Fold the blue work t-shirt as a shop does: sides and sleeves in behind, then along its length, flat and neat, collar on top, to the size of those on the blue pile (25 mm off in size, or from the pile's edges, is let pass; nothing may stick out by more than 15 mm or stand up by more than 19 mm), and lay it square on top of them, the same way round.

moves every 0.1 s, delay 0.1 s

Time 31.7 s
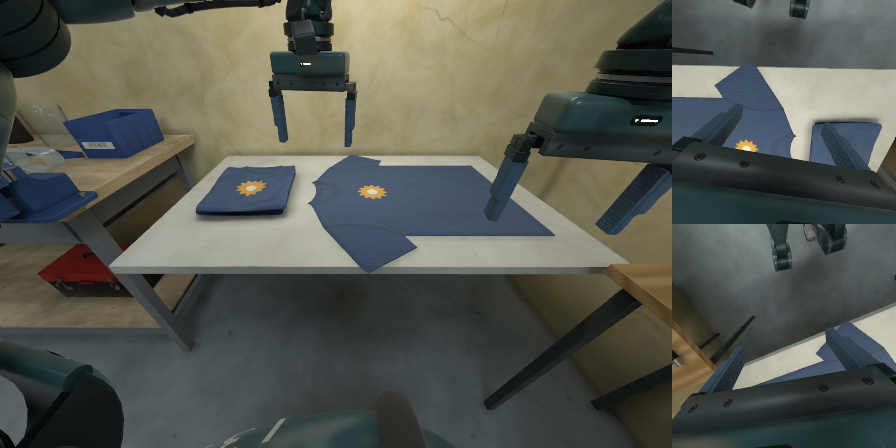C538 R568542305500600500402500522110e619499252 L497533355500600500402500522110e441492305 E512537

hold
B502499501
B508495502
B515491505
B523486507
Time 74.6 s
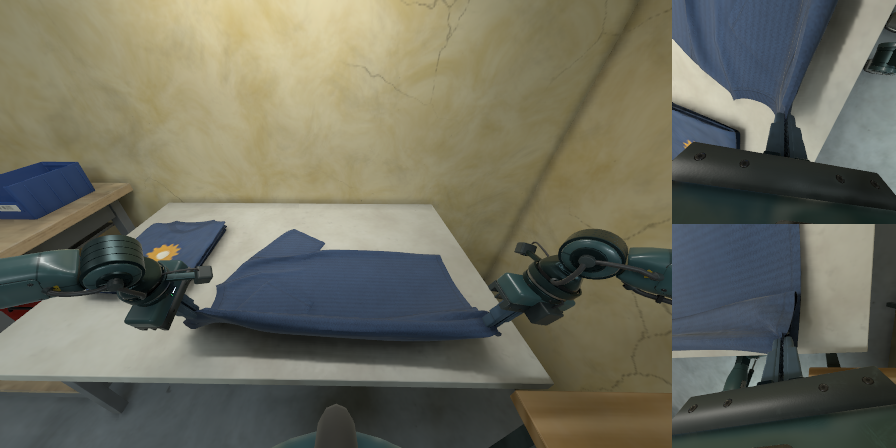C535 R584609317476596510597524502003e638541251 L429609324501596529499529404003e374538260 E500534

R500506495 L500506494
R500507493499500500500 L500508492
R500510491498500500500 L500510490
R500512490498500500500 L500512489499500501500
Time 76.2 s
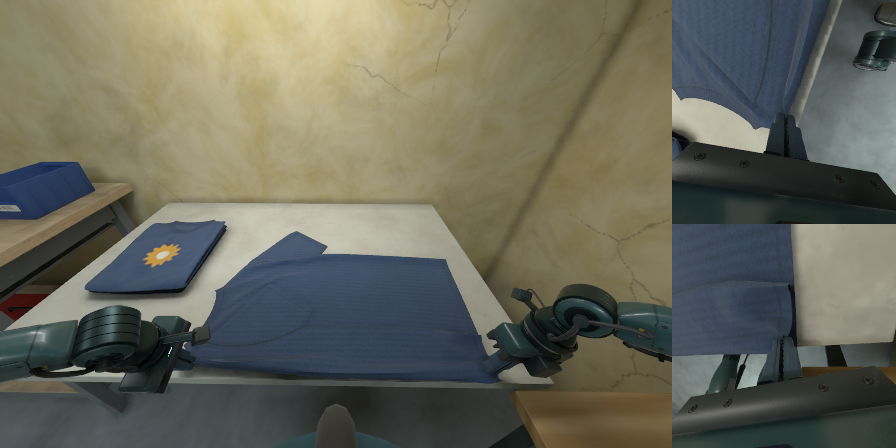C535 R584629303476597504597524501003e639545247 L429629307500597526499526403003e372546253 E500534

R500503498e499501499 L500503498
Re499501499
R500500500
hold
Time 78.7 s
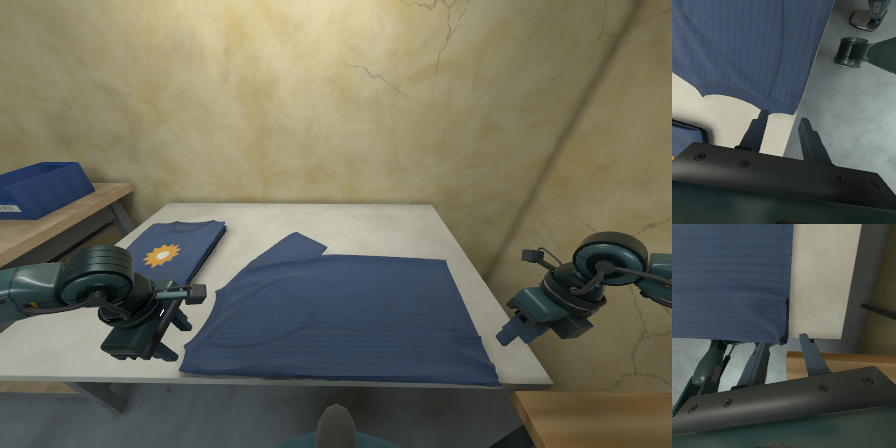C535 R591607310487599501597513522043e638542248 L432607310500599511499511401043e373540259 E500534

R500491508500491498500 L504491509498500500500
R500494506500494499500 L503494506
L501497504
hold
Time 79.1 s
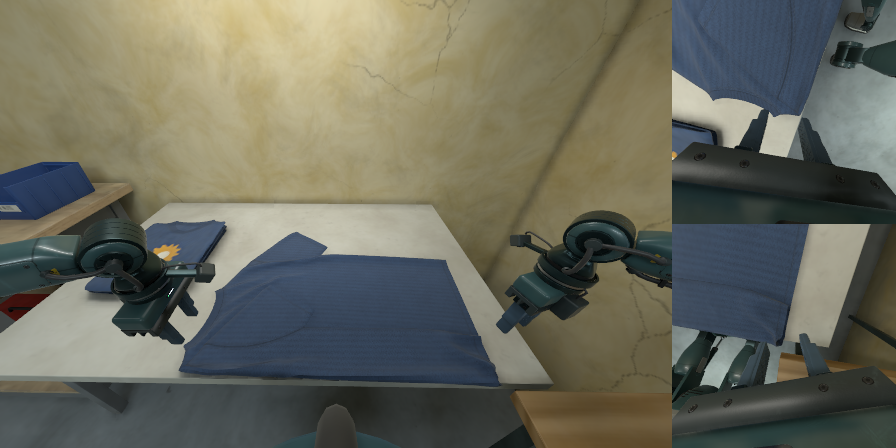C535 R591604314489599500594510533043e637541252 L433604314500600509499509400043e375539262 E500534

R500500500500500500500
hold
B501500500
B508499500
B520498500
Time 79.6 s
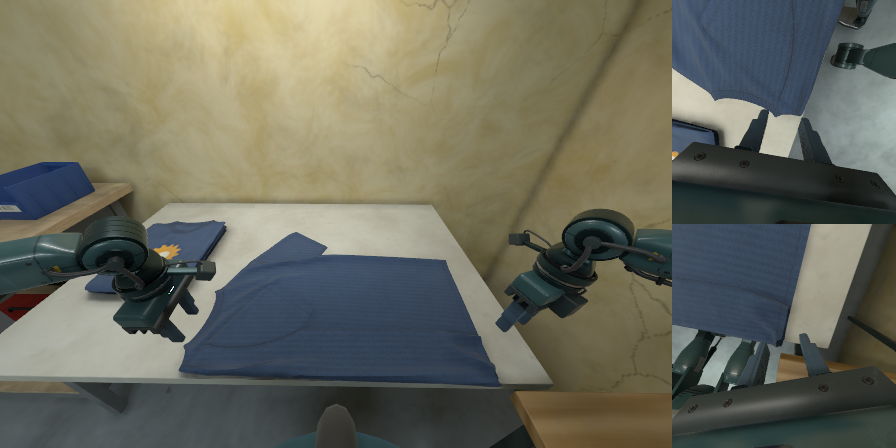C535 R591603314489599500594510534043e638541253 L433603314500600509499509400043e375539263 E500534

B534497500
B546497499
L500501501 B554496499
B558495500
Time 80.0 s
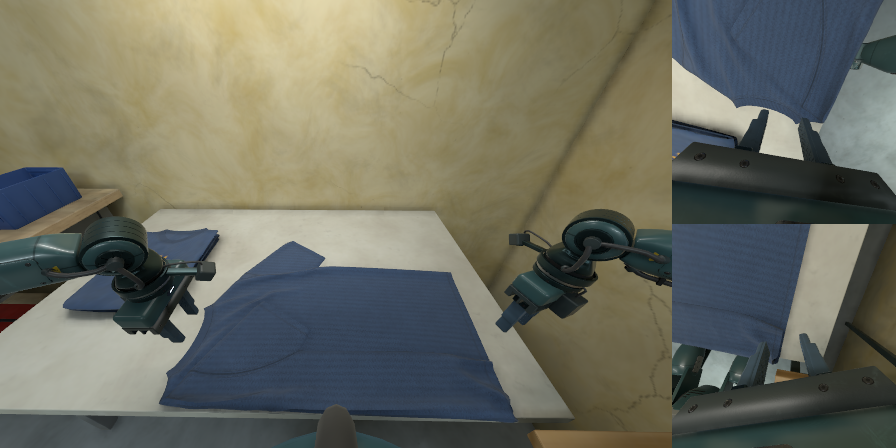C535 R591604314489599500594510533043e638541252 L433604314500600509499509400043e375539262 E500534

B558495500
B553496499
B544497499
B533497500
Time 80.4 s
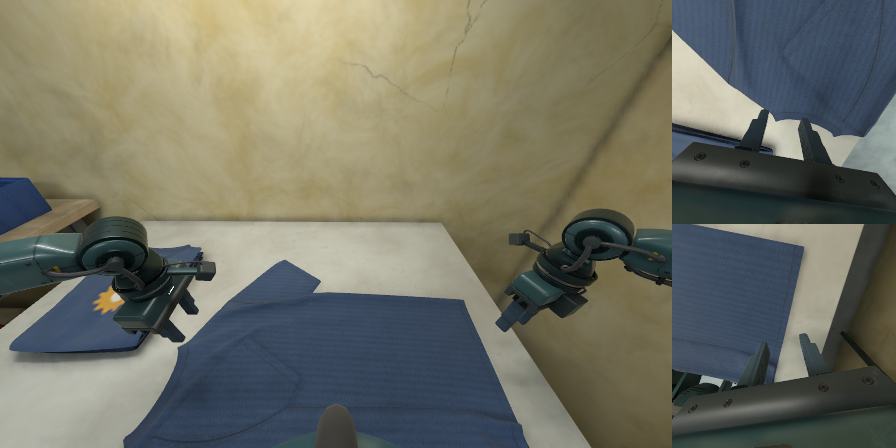C535 R591604314489599500594510533043e637541251 L433604314500600509499509400043e375539262 E500534

B519498500
hold
hold
hold
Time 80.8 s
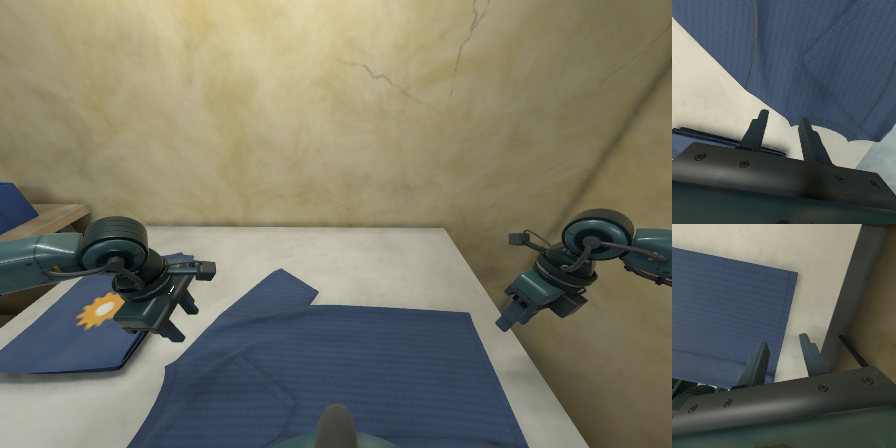C535 R591604314489599500594510533043e638541252 L433604314500600509499509400043e375539263 E500534

hold
hold
hold
R500500502500498500500 L502500503
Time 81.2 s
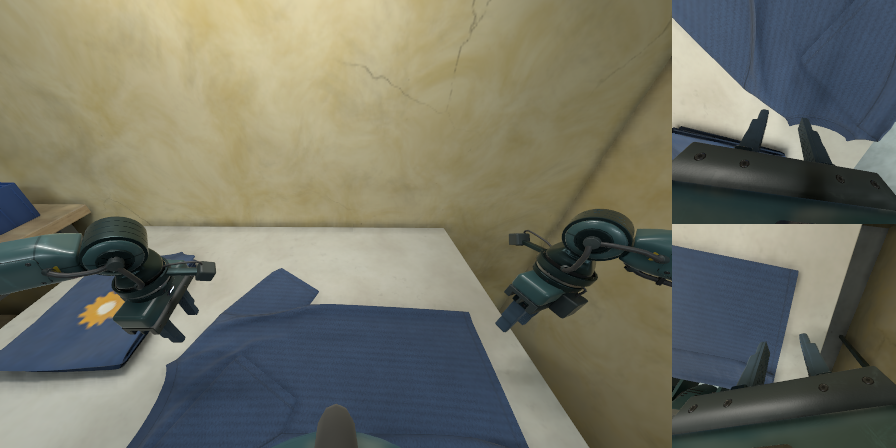C535 R591604314489599500594510534043e638541252 L433604314500600509499509400043e375539262 E500534

R500500504501495500500 L504500508
R499500506501492499500 L505500513499500500500
R499501508501490499500 L507500516498500500500
R499502510501487499500 L509501521
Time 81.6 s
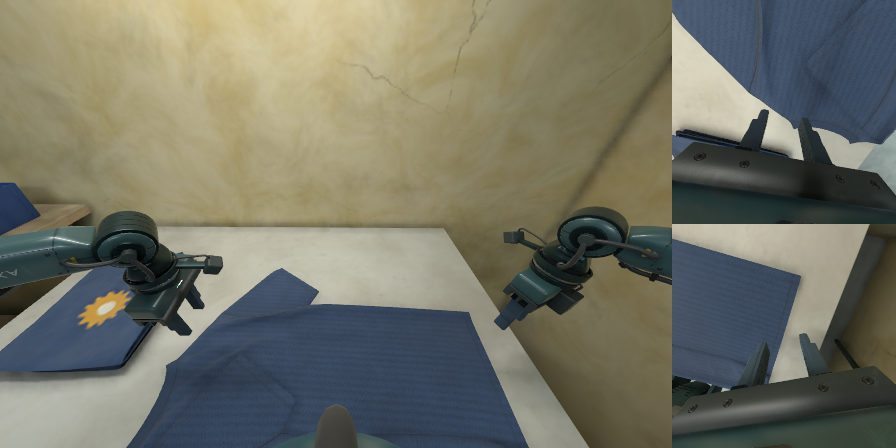C535 R590604317490600500588509546043e637540255 L436604320500600507499507400043e377538268 E500534

R499502512501484499500 L511501525499500500500
R498503512502483499500 L512502526498499500500
R498503512502484499500 L511502527
R498504512501484498500 L511502527499500500500
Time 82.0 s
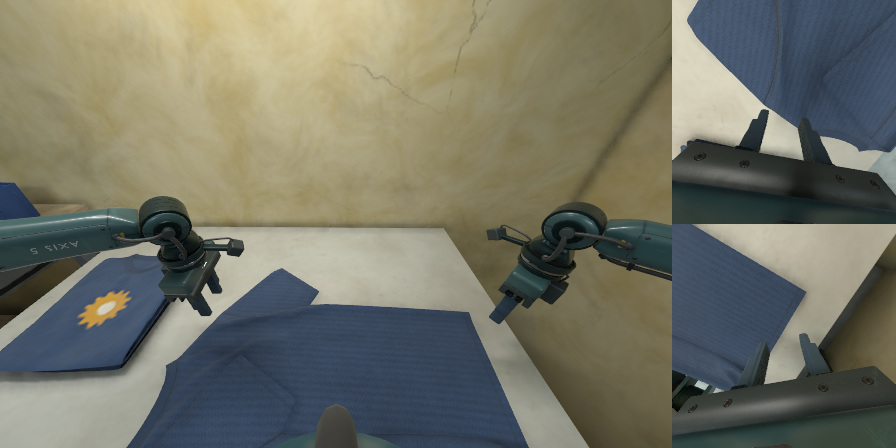C535 R590605322492600500574506567043e635540260 L441604332500600505500505400043e384537280 E500534

R499504512501484498500 L512502528498500500500
R499505512501484499500 L512503528e521496524
R498506512501484499500e494497513 L512504528499500500500e520499522
R498506512501483499500 L512503529499500500500e522502522
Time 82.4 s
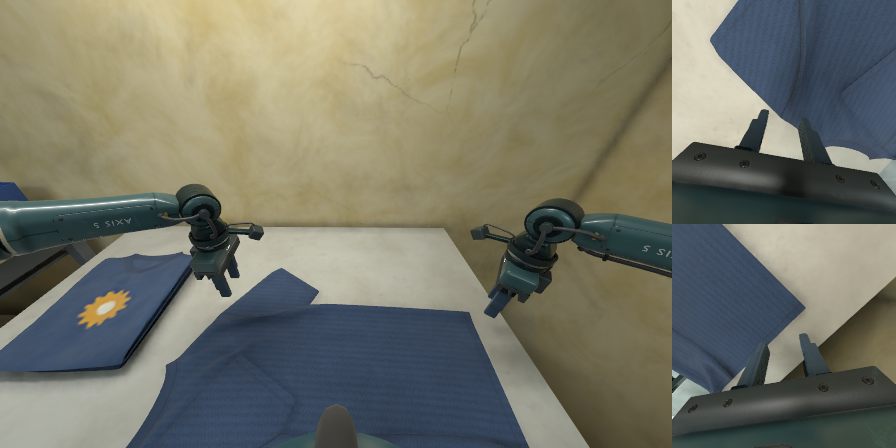C535 R589607327494600499557504582043e632539266 L446606343500600502500502400043e393537290 E500534

R498506512501483499500 L512505529499500499500e524502522
R499508511500484499500 L513505530499500500500e525504521
R499508511500484499500 L513506530499500500500
R498510511500484499500 L513511530499500500500
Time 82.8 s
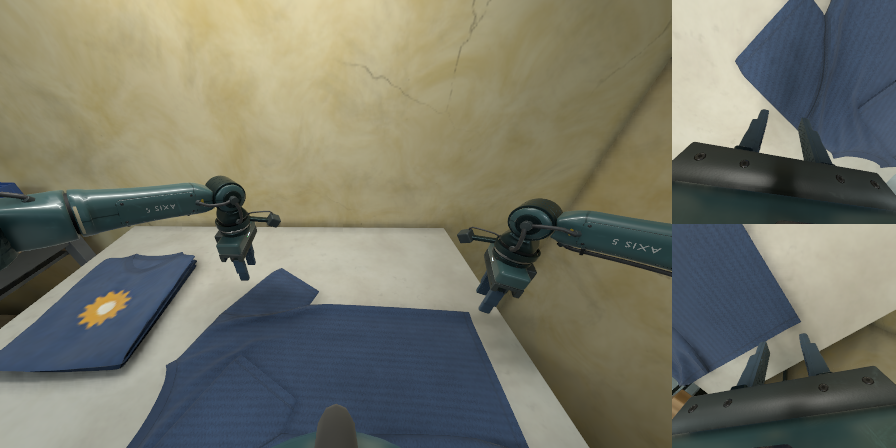C535 R588611333497600498531503595043e630539272 L453609358500600499500499400043e404539300 E500534

R498513511500485499500 L512515530499500500500
R498515510500486499500 L512518529499500500500
R498515509499486499500 L511519527499500500500
R498514507499488499500 L509518524
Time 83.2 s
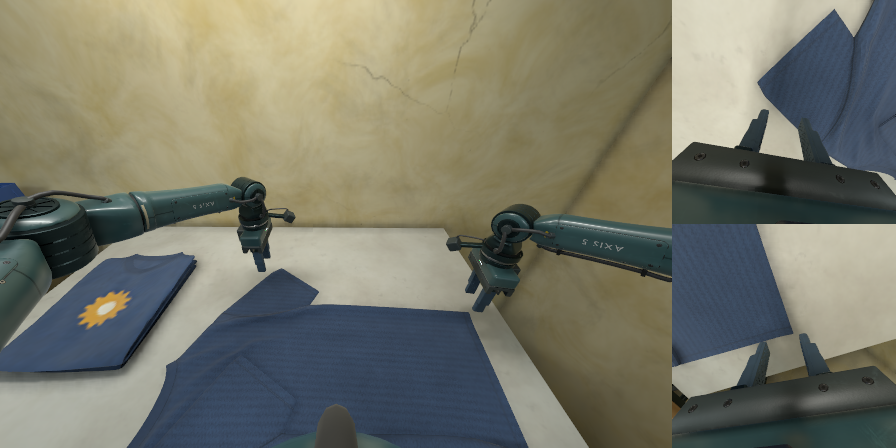C535 R588617337499600496512504599043e626541278 L458616369500600497500497400043e419545308 E500534

R499511506499491499500 L507516520500500500500
R499508504500493500500 L505511514
R499506503500495500500 L504507510500500500500
L502504505
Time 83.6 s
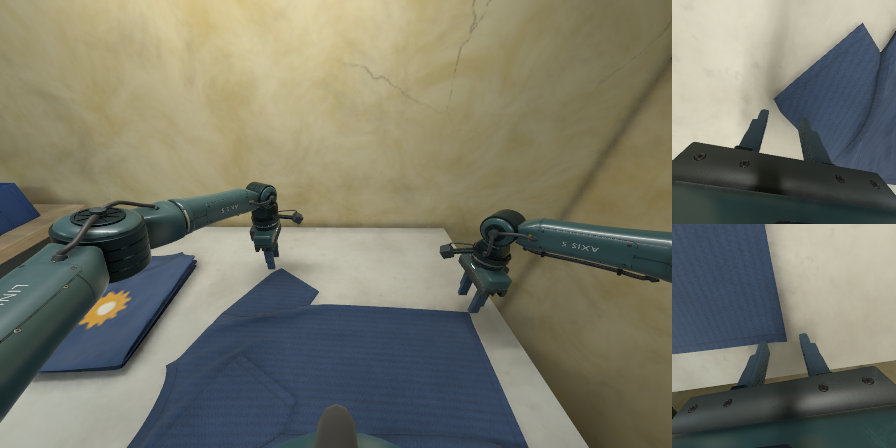C535 R587621339500600495501505600043e624542281 L460621376500600496500496400043e430550311 E500534

hold
hold
hold
E500502
E500515
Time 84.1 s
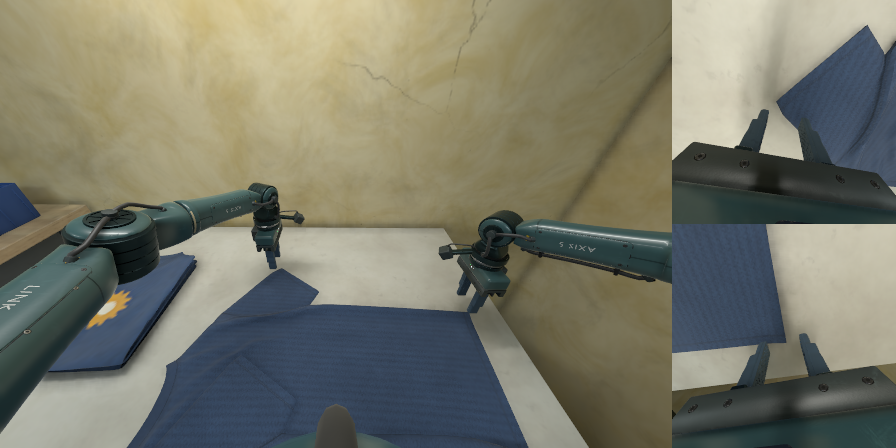C535 R587621339500600495500505600043e624543281 L461621376500600497500497400043e430550311 E500534

E500535
E500547
E500540
hold
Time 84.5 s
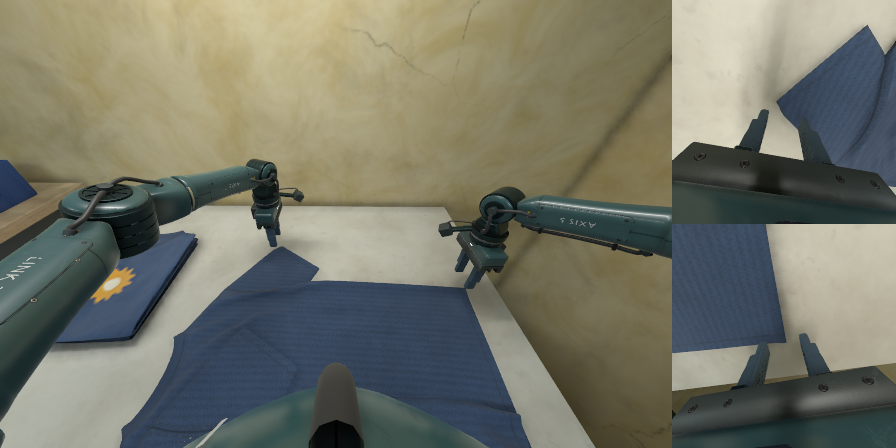C543 R587618340500600495500505600043e624540282 L461618378500600497500497400043e431548312 E500543

hold
hold
hold
hold
hold
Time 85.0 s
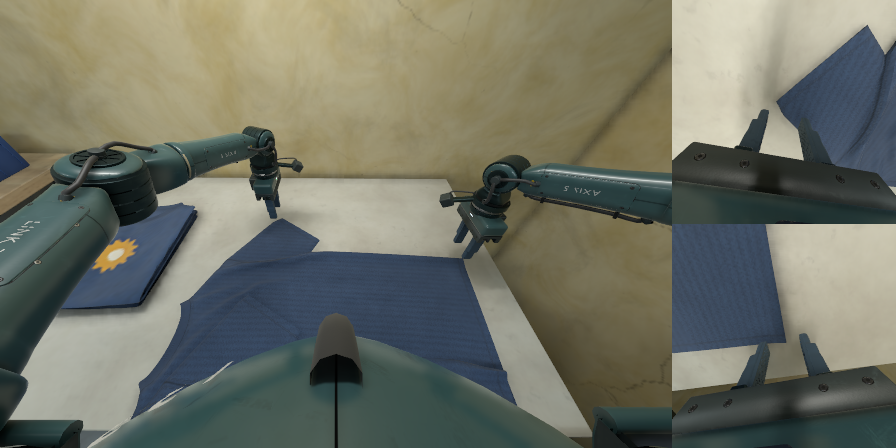C546 R587617340500600495501505600043e624539282 L461617378500600497500497400043e431547313 E500546

R500504499 L500503500
R501507498 L501507500
R501511496 L502511500
R501513495 L502513500
R501515495 L501514499
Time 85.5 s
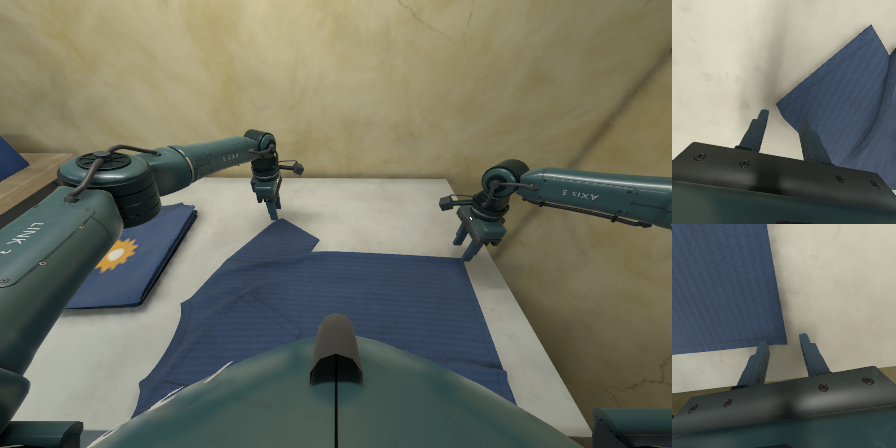C546 R588621339500600495500505600043e625540282 L461621378500600497500497400043e432549313 E500546

R500514495 L501513499
R500511496 L501511500
R501508497e499499502 L501508500
Re500498500 L501504500
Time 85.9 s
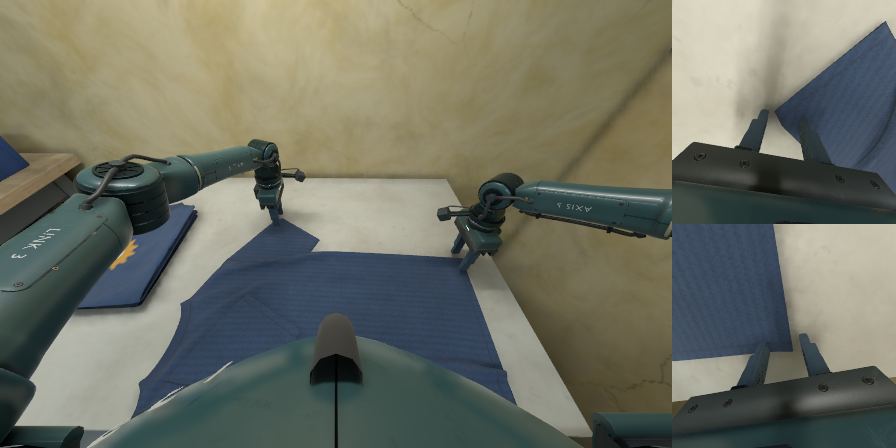C546 R588627337500600495501505600043e625541282 L462626378500600496500496400043e434552313 E500546

hold
R500500500
hold
hold
R500503500 L500503500
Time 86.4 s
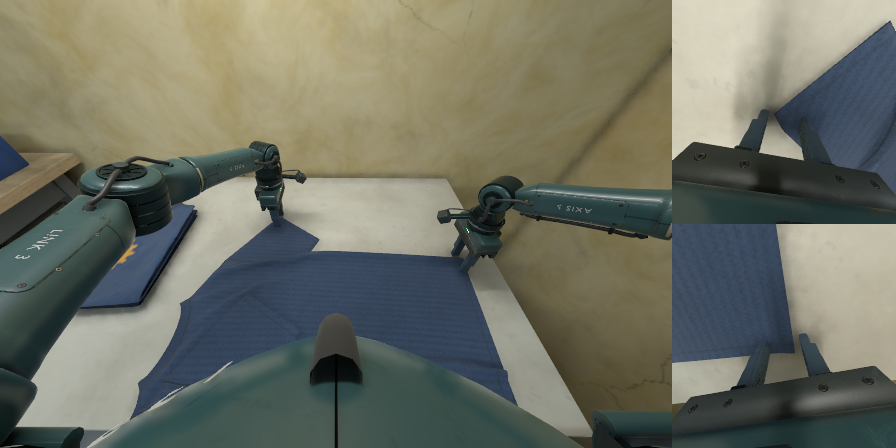C546 R588627337500600495500505600043e625541282 L462626378500600497500497400043e434552313 E500546

R500506500 L500506500
R500505500 L500505500
hold
hold
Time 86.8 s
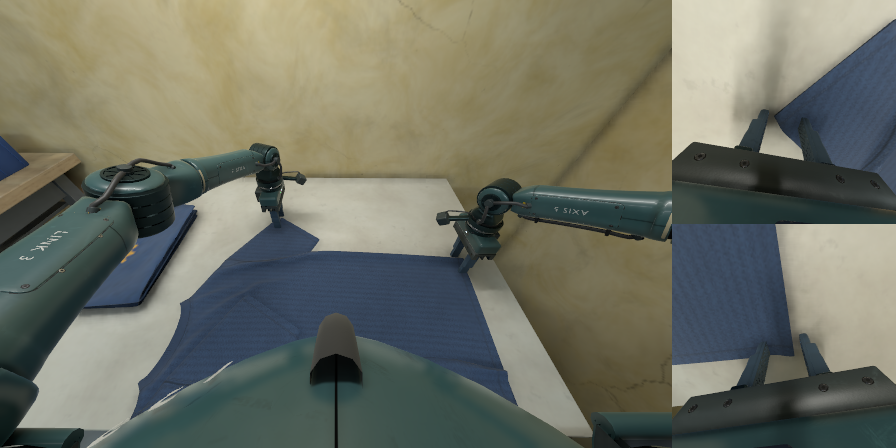C546 R588628337500600495500505600043e624542282 L462628378500600497500497400043e434553313 E500546

R500501501 L500503500
R500502501
hold
R500502500
hold
hold
R500503500
hold
R500504500
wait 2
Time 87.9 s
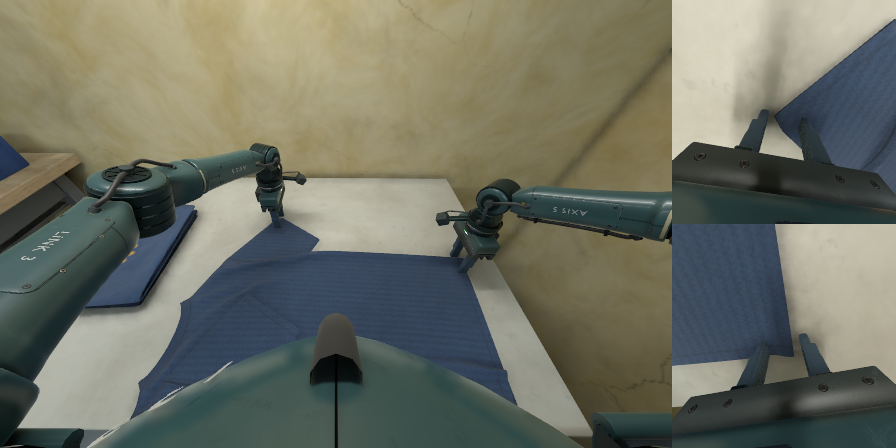C546 R588629337500600495500505600043e624542283 L462628378500600497500497400043e435553313 E500546

R500504499500500500495 L500503499500500500495
R500504498500500500490 L500503499500500500490
L500503499
R500504498500500501495 L500504499500500501495
hold
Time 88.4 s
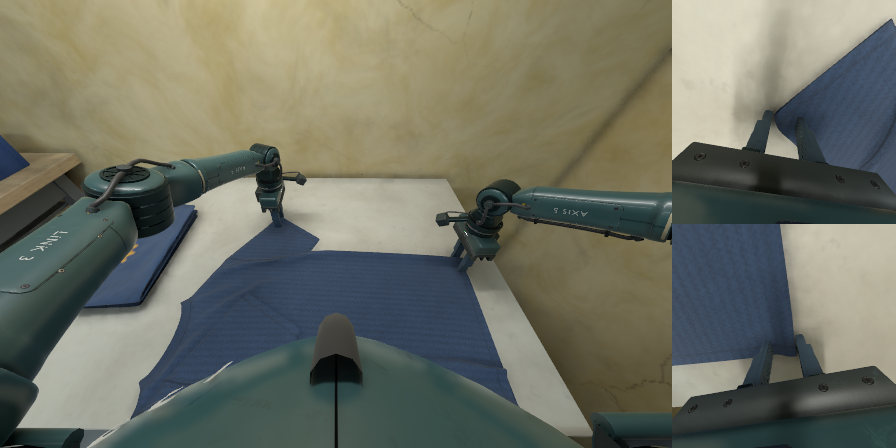C546 R588629337500600495500505600029e625542282 L462628378500600496500496400029e434552313 E500546

R500504498501500500495 L500503499501500500495
R500504497 L500503498
R500504498501500500495 L499504499500500500495
R501504497 L500504499
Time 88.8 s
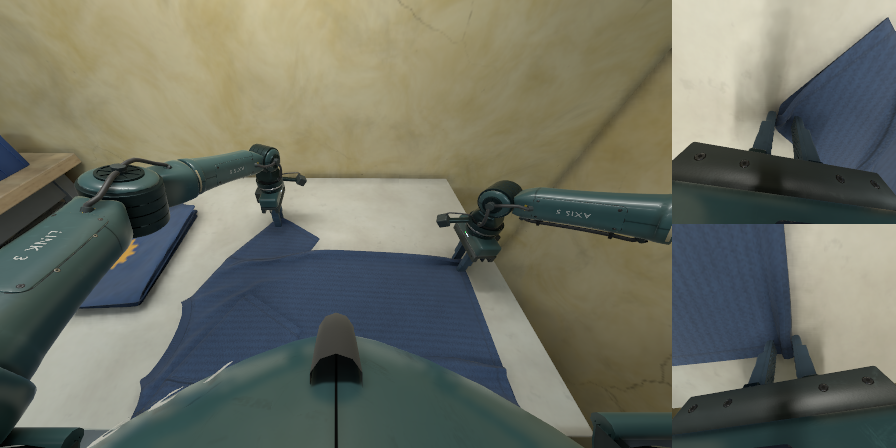C546 R588629336500600496500504600020e625542281 L462628377500600497500497400019e432552313 E500546

R501504498500500500495 L500504499500500500495
L500504498
R500505498500500500496 L499504499501500500496
R500504497 L499504499
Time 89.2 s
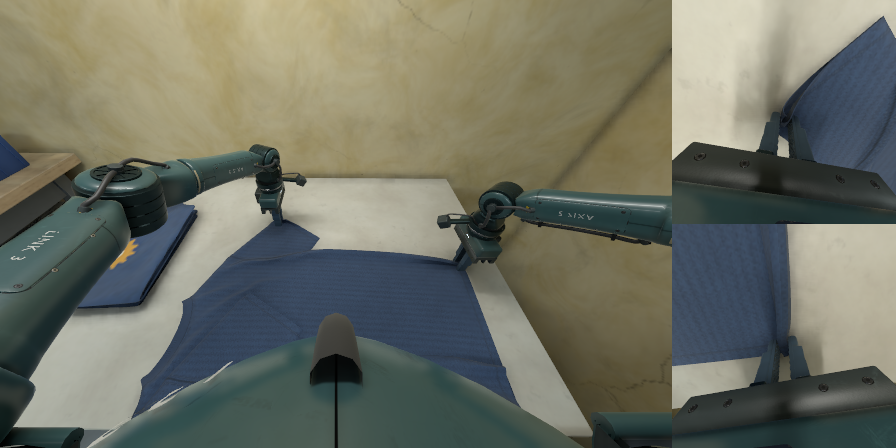C546 R588628335500600497500503600011e626542281 L462628376500600497500497400010e431552312 E500546

R501504497501501500497 L500504499500500501497
hold
R501505498 L500504498500500500500
R501505497
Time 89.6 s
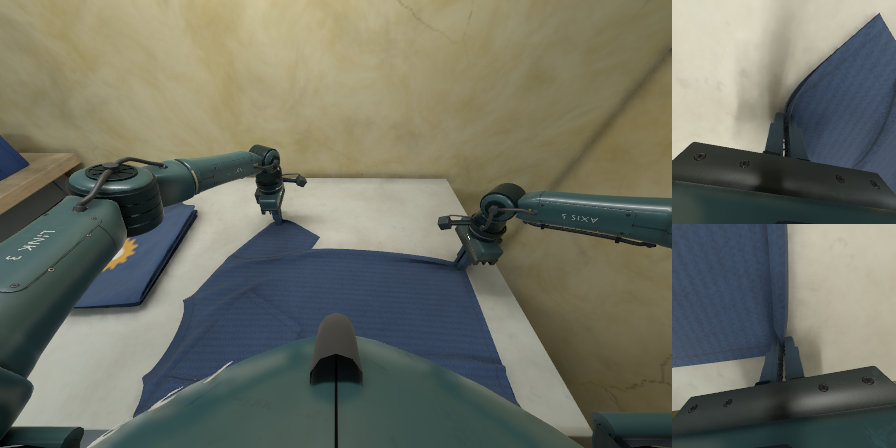C546 R588628335500600498501502600006e626542280 L462628376500600498500498400004e430551312 E500546

R501505496500500500500 L500504498500500500495
hold
hold
hold
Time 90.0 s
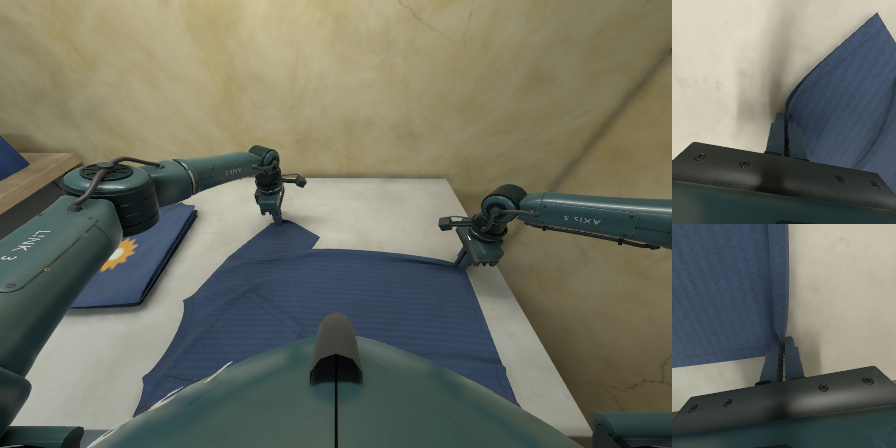C546 R588628334500600499501501600006e627542279 L462628376500600498500498400002e430551312 E500546

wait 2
R501502500 L500501500501500500500
R501499503500500500500 L500497502503500500500
R500495507501500500495 L500492504505500500500
R500492510 L500486506507500500500
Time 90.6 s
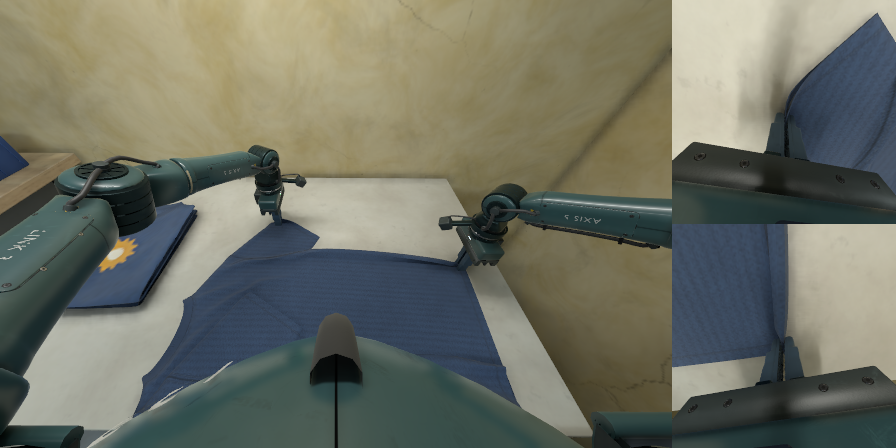C546 R588628335500600499501501600005e627541279 L462626376500600501500501400002e427549311 E500546

R500491513501500500500 L499481506507500500500
R499493513 L500479506505500500500
R500494508 L500478502503500500500
R500495502 L500477497501500500500
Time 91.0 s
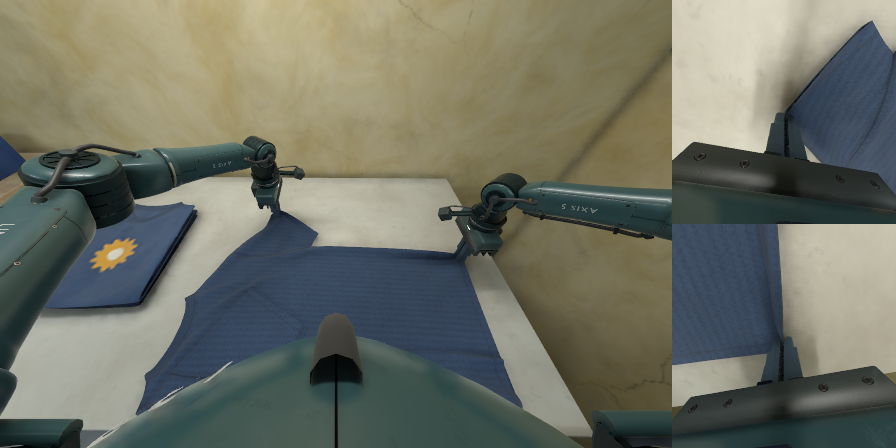C546 R588624340500600500501500600003e625541281 L462618378500600510500510400002e422544310 E500546

R500495499 L500477494e492484498
R500496498 L500479492e493485498
R500497497 L500480490499500500500e491485496
R500497497 L500480489e490487495
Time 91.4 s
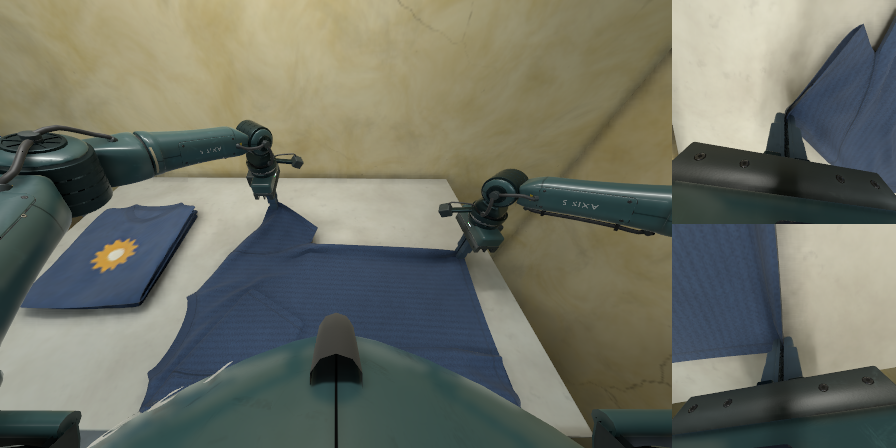C546 R588623339500600500501500600003e626540281 L462608375500599510500510401002e418537309 E500546

R500495498 L500480488
R500496497 L500481487
R499496496 L500482486499500500500
R500496496 L500483485
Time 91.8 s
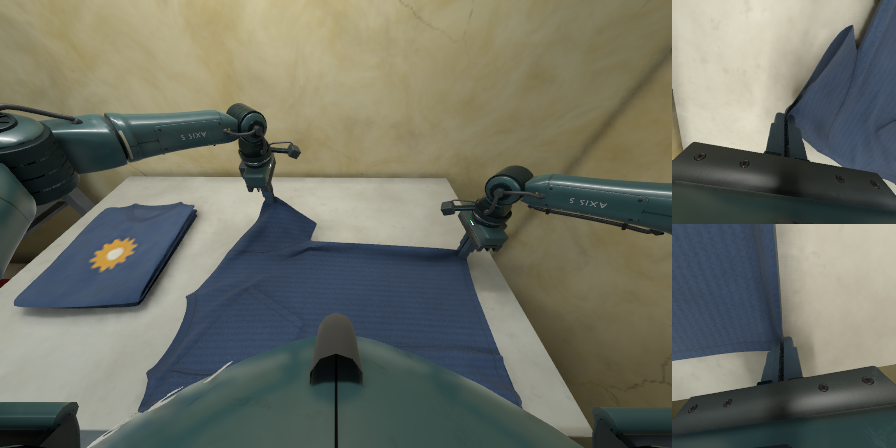C546 R588620338500600500501500600003e627539279 L462599369500600509500509400002e413532306 E500546

R500496497 L500484484
R500496496 L500484484499500500500
R500496496501500500500 L500485483
R500496496 L500486481
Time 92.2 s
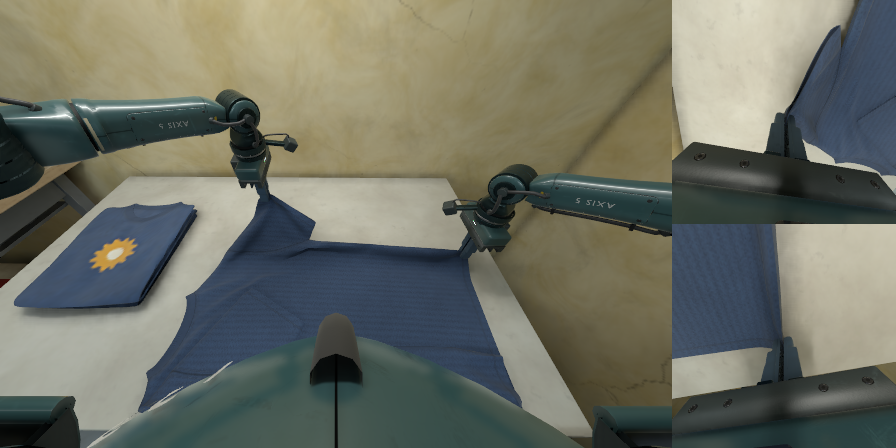C546 R588618336500600500501500600003e628539277 L462592362500600508500508400002e409528303 E500546

R500496495501500500500 L500488480
R499497495501500500500 L500489480499500499500
R500498495501500500500 L500491479
R500498495502500500500 L500492479
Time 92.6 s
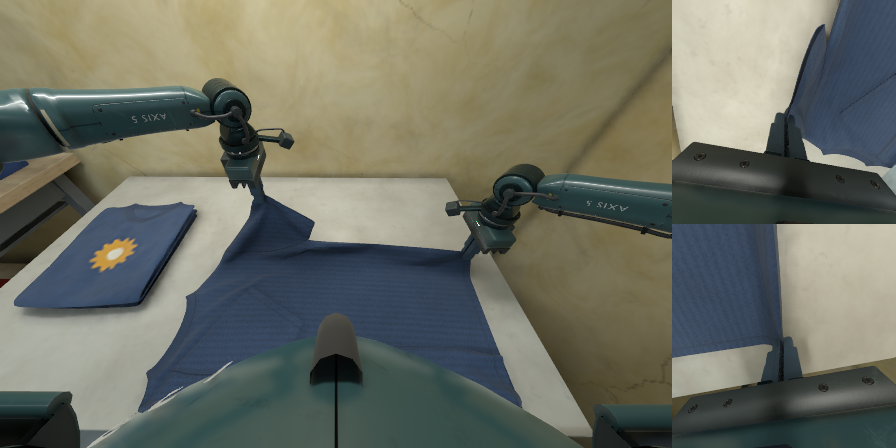C546 R587617334500600502501498600003e629538275 L461587353500600507500507400002e403525299 E500546

R500498494502500500500 L501493478
R500498494502500500500e503496494 L500494478
R499498494503500500500 L500494478
R499498494503500500500 L500495478501500500500
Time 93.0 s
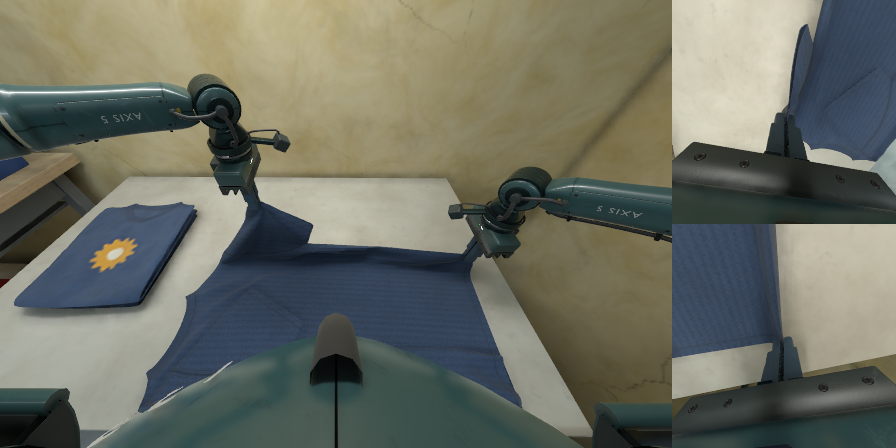C546 R587616332500600506501494600003e631537272 L461584343500600507500507400002e399524295 E500546

R500499494503500500500 L500496478
R500499494504500500500 L500497478501500500500
R500500495504500500500 L500498481501500500500
R500500496503500500500 L500499484501500500500
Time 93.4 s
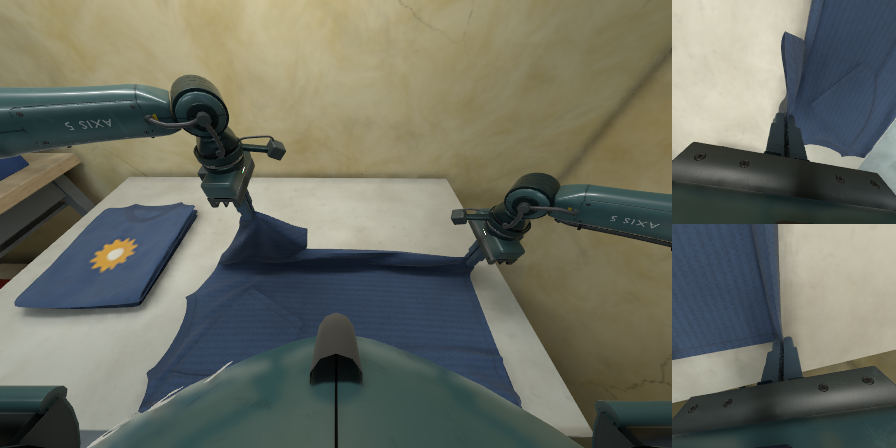C546 R587616329500599511501489599003e633538268 L461582333500600509500509400002e394523291 E500546

R500500497502500500500 L500499488501500500500e496496495
R500500498 L500500492
L500500496
hold
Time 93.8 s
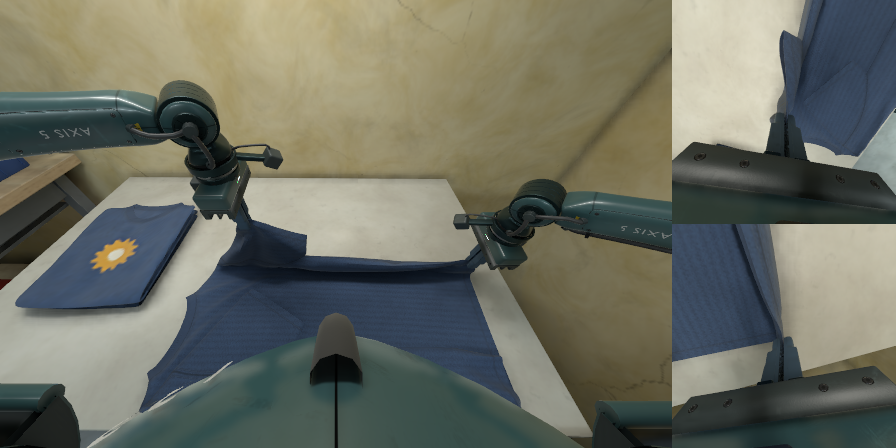C546 R587616328500599514501486599003e633538267 L461582329500599510500510401002e393523290 E500546

hold
hold
R500500500
hold
